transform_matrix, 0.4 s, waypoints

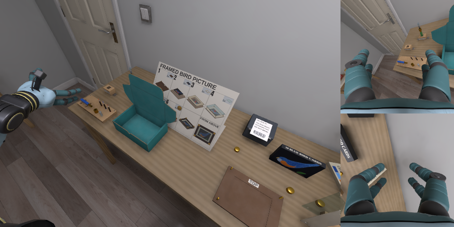R 515 -613 271, 49 -12 -86, 68 -57 46, 50, tips 19 -33 131, 19 33 131, -19 33 131, -19 -33 131. L 494 472 331, 92 20 -34, -2 -84 -54, 112, tips 19 66 131, 19 -66 131, -19 -66 131, -19 66 131. Base. Head 9 48. Camera 130 11 659, 66 10 -74, 15 -99 0
right matrix: 0.549 0.677 0.490 0.515 0.812 -0.571 -0.121 -0.613 0.198 0.464 -0.863 0.271; gripper: 0.050; thumb: 0.019 -0.033 0.131; index: 0.019 0.033 0.131; middle: -0.019 0.033 0.131; ring: -0.019 -0.033 0.131
left matrix: 0.394 -0.017 0.919 0.494 -0.506 -0.839 0.202 0.472 0.767 -0.545 -0.339 0.331; gripper: 0.112; thumb: 0.019 0.066 0.131; index: 0.019 -0.066 0.131; middle: -0.019 -0.066 0.131; ring: -0.019 0.066 0.131
base: 0.000 0.000 0.000
head: 0.153 0.835

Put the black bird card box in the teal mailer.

right matrix: 0.452 0.795 0.405 0.517 0.805 -0.559 0.198 -0.516 0.384 0.237 -0.893 0.199; thumb: 0.019 -0.033 0.130; index: 0.019 0.033 0.130; middle: -0.019 0.033 0.130; ring: -0.019 -0.033 0.130
left matrix: 0.394 -0.016 0.919 0.494 -0.506 -0.839 0.202 0.473 0.767 -0.544 -0.339 0.330
